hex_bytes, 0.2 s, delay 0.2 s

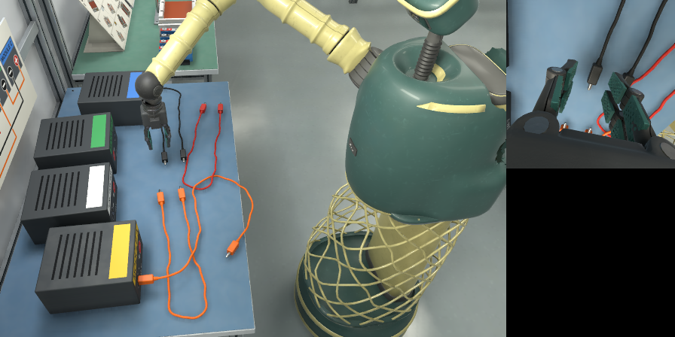R -310 1039 1130, -1 100 0, 97 1 24, 48. Camera 1978, 2 72 69, 100 -2 0

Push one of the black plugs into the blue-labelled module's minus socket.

8048819E4800800850AD2
